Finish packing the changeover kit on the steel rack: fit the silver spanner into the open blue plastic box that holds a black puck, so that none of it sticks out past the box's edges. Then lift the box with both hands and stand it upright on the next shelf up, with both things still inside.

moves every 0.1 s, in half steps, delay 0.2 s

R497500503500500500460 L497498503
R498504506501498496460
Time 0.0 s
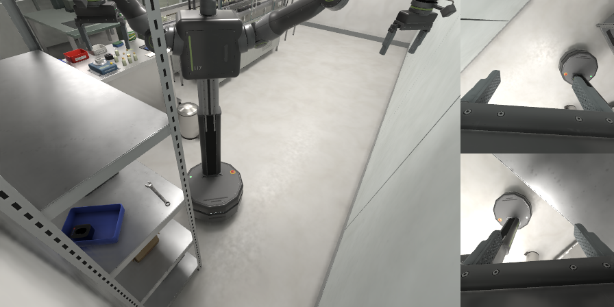C546 R399574446499600500401499483110e371517514 L653575457500600500401500483110e598539501

R502512507505494491460 L494500505
R507526512511490484500
R511536520515486477460
R522548531516484475460 L495498503
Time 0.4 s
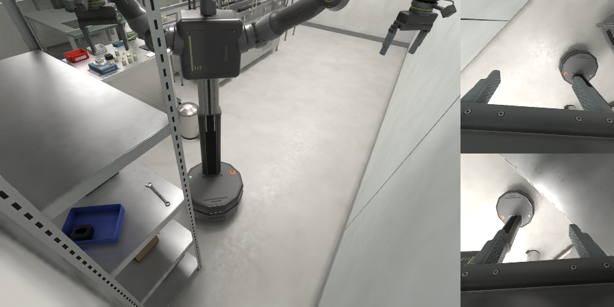C546 R401577447506600504402507479080e368519512 L653575457500600500401500483110e598539501

R535560544517486478470
R543568552520490483500
R546574557520496489500
R540578557518500497500
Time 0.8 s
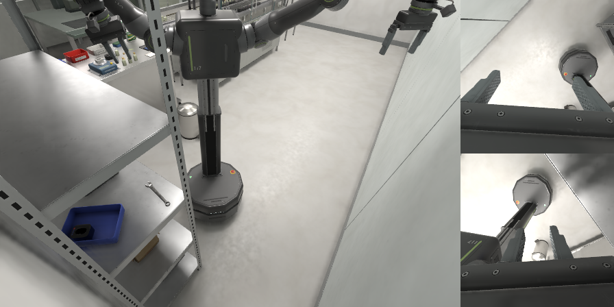C546 R408590455521596519408526471036e360526508 L653574456500600500401500483110e598539500

R533582560519504499500
R522584559521508500500
R515586556523510498500
R507586556523512498500
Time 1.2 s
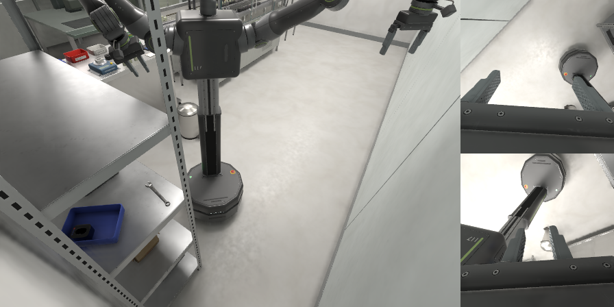C546 R416609468523592533407531478036e361526500 L654575457500600500401500483110e598539501

R502586559524512497500
R499582562524514495500
R496580565527518493500
R493576567527520493500
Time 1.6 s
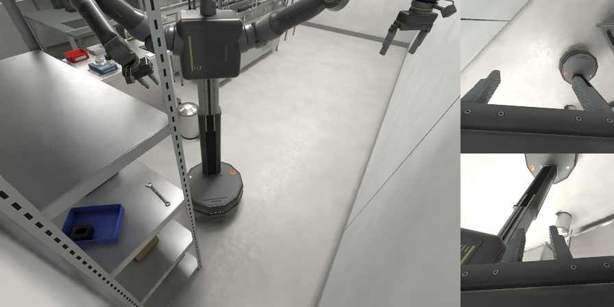C546 R418628480530583548407536494036e361531487 L653575456500600500401500483110e598539500

R490572570525522493500
R487568573523524494500
R484564577522524496500
R482552570520522497500
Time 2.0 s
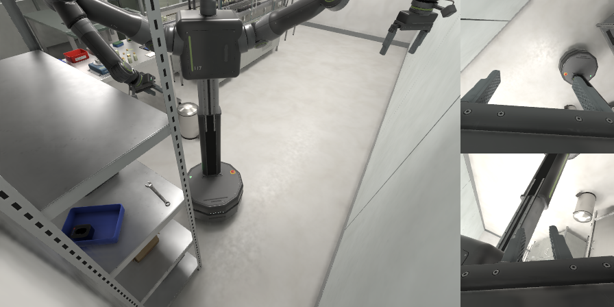C546 R417645495543570557410541518036e353547479 L653575456500600500401500483110e598539501

R484538556515518498500
R490522535508510500500
R496506515
hold
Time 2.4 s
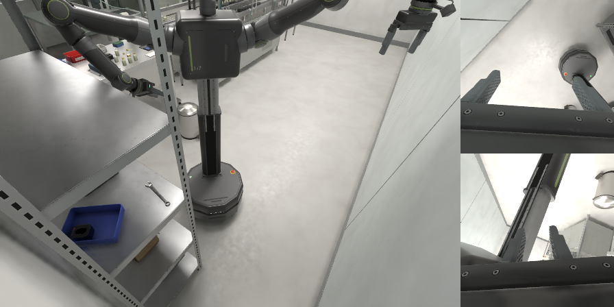C546 R414654507553562558415540534036e349557478 L653574457500600500401500483110e598539500

hold
R497498503500500500500
hold
hold
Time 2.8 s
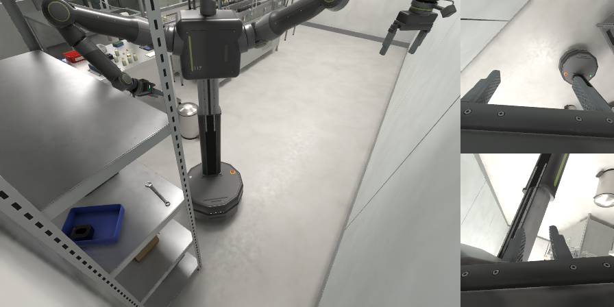C546 R414654507552563558415539534036e349557479 L653575456500600500401500483110e598539500

R496502501496498499500
R495508494489496495500
R492516485478492491500
R488524478467488486500
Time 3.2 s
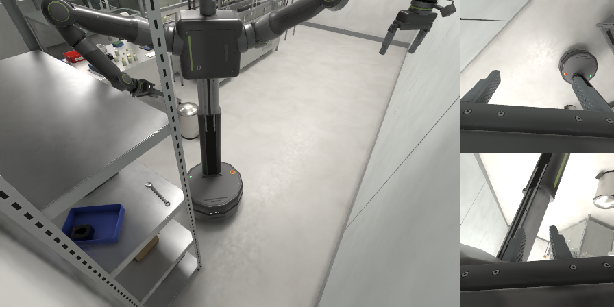C546 R414655506552564556415542532036e348557479 L653575457500600500401500483110e598539500

R486530469455482483500
R483536460445478482500
R482540449438476484500e462542574
R482542439431476486500e465550577
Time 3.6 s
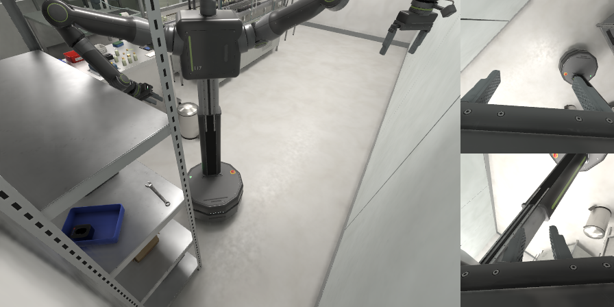C546 R411662499554573541419558504036e341563491 L653574457500600500401500483110e598539501

R485542431427474487500e470558581
R484538425423472492500e475568584
R486532421420472497500
R486526421420474502500
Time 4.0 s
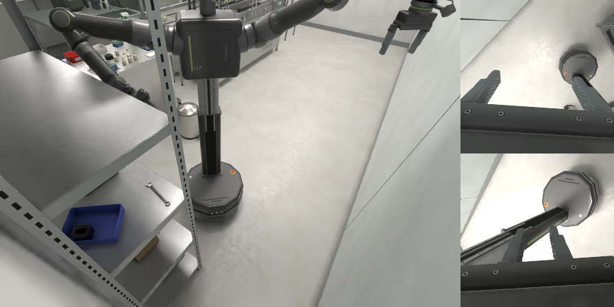C546 R408672483557582508429554455036e334576510 L653575457500600500401500483110e598540500

R487520423423476507500
R485514429428480510500
R487510436436484513500
R491506445444486515500
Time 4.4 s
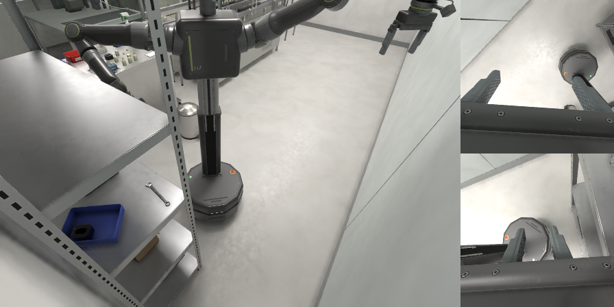C546 R405677466556578471440514421036e333594527 L653574457500600500401500483110e598539500

R491502454452490515500
R494500465461492514500
R495500476472494511500
R496498484481498507500
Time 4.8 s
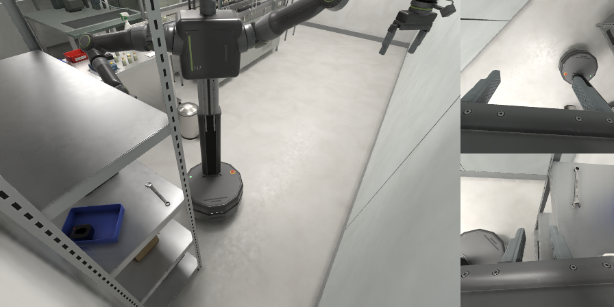C546 R404678455551569448448477418036e337608537 L653575457500600500401500483110e598539500

R498498493491500504500
hold
hold
R499500504
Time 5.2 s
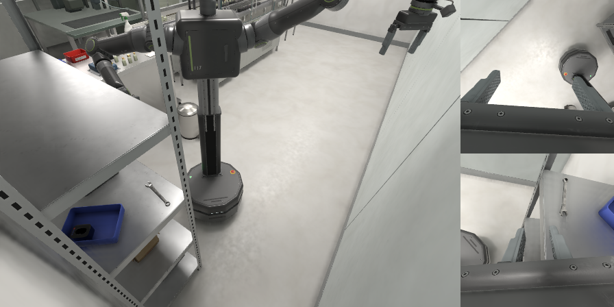C546 R403677452549566443450468420036e339612539 L653575457500600500401500483110e598539500

hold
R499502504 L497502503
R499510502e501514498 L497510503e501512498
R498524501e499524496 L498522506e499528498
R498536501e499538498 L499536504e501538498
R499546502e507556506 L497546503e499536504
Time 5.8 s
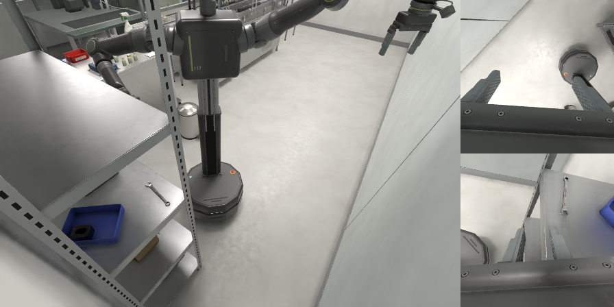C546 R403679453549566443450468420036e339615540 L653576457500600500401500483110e598542501

R499548502e508562507 L497550503e499536504
R499542502e504550501 L499544504e500540500
R499538502e501542498 L499536504e499540498
R499538502e501542498 L497536503e499540498
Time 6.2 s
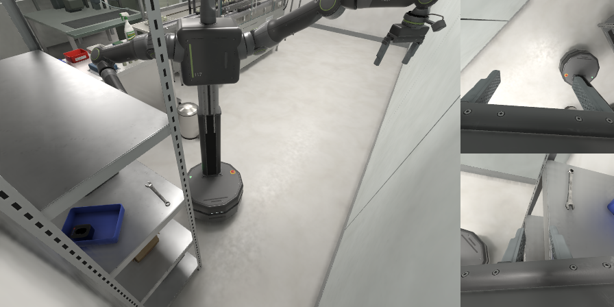C546 R403690452549566443450468420036e340626541 L653587457500600500401500483110e598550502

R499538502e499540498 L497538503e499542498
R499538502e497538495 L497536503e499544496
R499542502e501544498 L499540504e499544496
R499540502e501542498 L499540504e501544496
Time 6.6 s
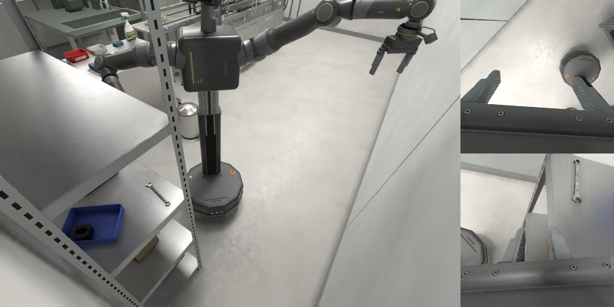C546 R403699452549566443450468420036e340635541 L653596457500600500401500483110e598559502

R499538502e499538498 L499538504e499544496
R499536504e497536495 L497536503e499544496
R498530501e493526490 L497532503e498548491
R498520501e491514487 L497520503e499538489
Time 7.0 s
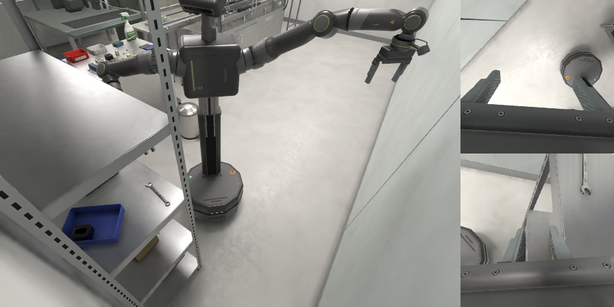C546 R403708452549566443450468420036e340644541 L653605457500600500401500483110e598568501

hold
hold
L499498504
hold
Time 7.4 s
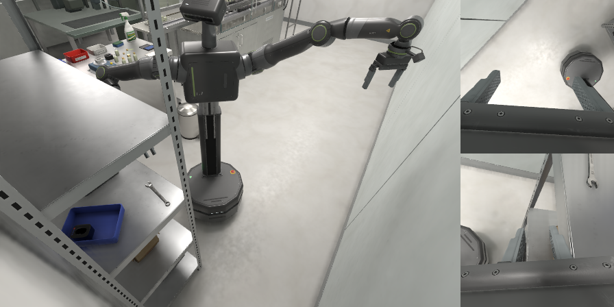C546 R403711452550566443450468420036e338645539 L653608456500600500401500483110e598573500

hold
R518496495497502495500
R539492488496506486500
R561486478494508477500
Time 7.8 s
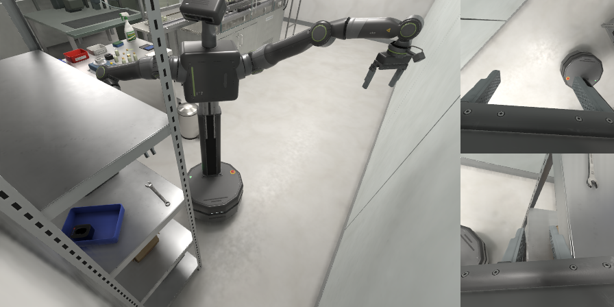C546 R403711452550565443449468420036e340648540 L653608457500600500401500483110e598573500

R578480467495508474500
R586474456497506474500
R580472446502504478500
R563476433511504484500
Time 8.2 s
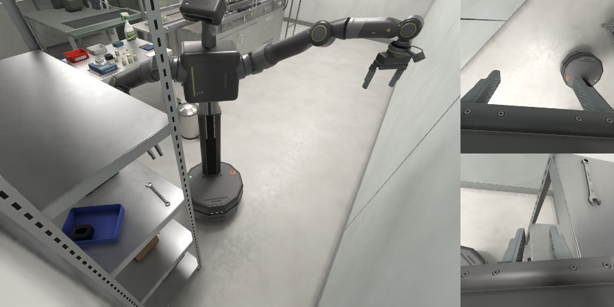C546 R418708446556554437440475424036e354674543 L653608457500600500401500483110e598573500

R544482421519504493500
R510490415524508505500
R480496417525514514500
R463496420524518517500
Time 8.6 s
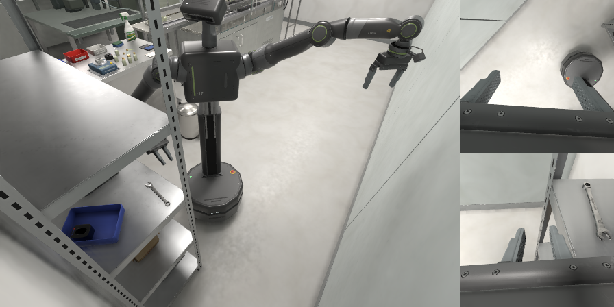C546 R431703430559555440435488425036e365691522 L653608457500600500401500483110e598573500

R454490422522518519500
R454484422521516521500
R460480422524514519500
R480472425525506516500
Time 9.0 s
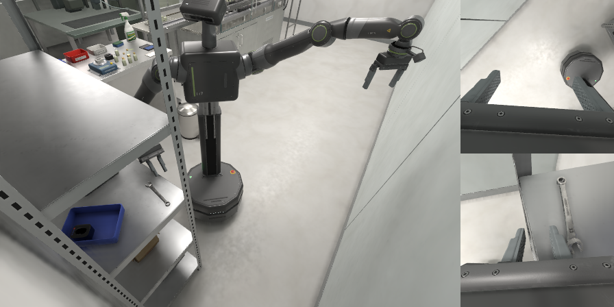C546 R423702411543572446427492432036e366689497 L653608457500600500401500483110e598573500

R504468435526496512500
R521472458521490506500
R524482482513488500500
R513490498504492499500
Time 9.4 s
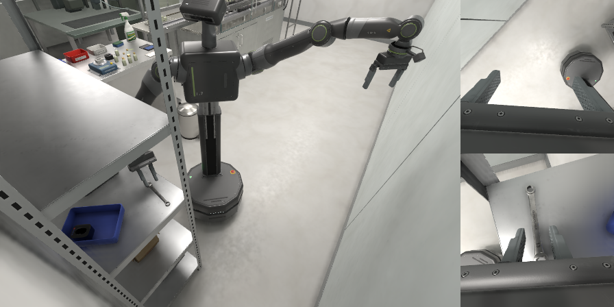C546 R421696395534585460427497432036e375685473 L653608456500600500401500483110e598573501

hold
R497498503500500500500
hold
R498504499
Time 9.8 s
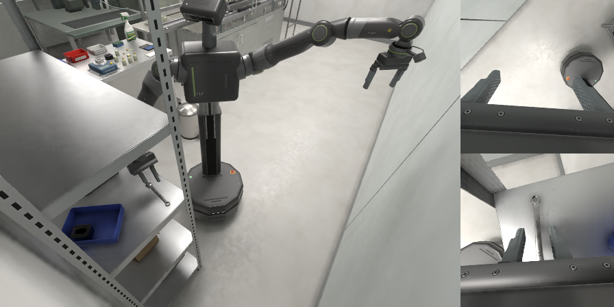C546 R423694394536587465430500429036e377685470 L653608457500600500401500483110e598573501

R500516500
R500530500
R500548500
R500562500
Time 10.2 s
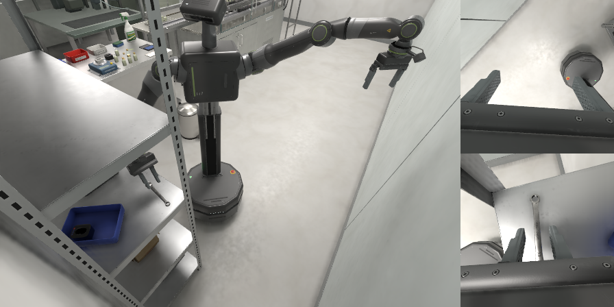C546 R424697394536587465430500429036e378686471 L653608456500600500401500483110e598573501

R500554500
R499538502
R499518502
hold
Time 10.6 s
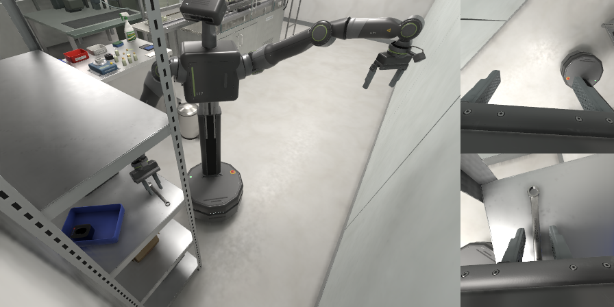C546 R424709393536587465430500429036e382691476 L653608457500600500401500483110e598573501

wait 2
R498500501
R498502501
R498506501
R499510502
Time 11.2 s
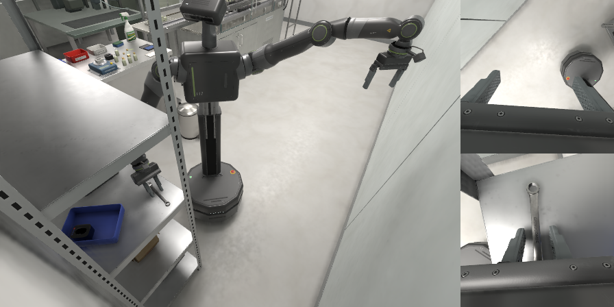C546 R424710393536587465430500429036e383692476 L653608457500600500401500483110e598573501

R499510502
R499512502
R498500501
hold
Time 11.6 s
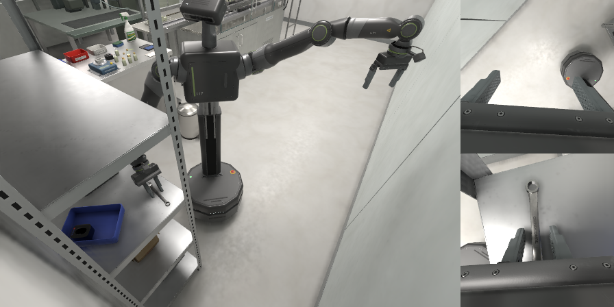C546 R424711393536586465430500429036e383692477 L653608457500600500401500483110e598573501

hold
hold
hold
hold
